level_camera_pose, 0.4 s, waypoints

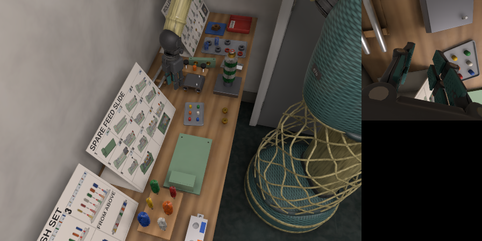R -73 917 867, 1 100 -1, 70 -1 -71, 36. Base. Camera 1021, -4 82 58, 100 5 0
R482729467501600499570499429036 B500500500

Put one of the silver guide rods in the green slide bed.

R477733503500600500590500456036
